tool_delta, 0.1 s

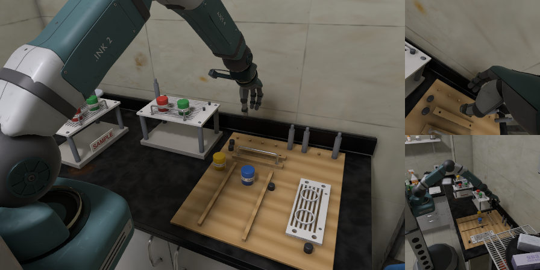R 129 438 835, -1 100 0, 59 0 81, 43, tips 15 18 125, 24 76 126, 6 76 125. Base. Camera 601, -3 53 84, 100 6 0

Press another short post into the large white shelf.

R449528516499499507499t500500500i500500499m500500500 B500500500
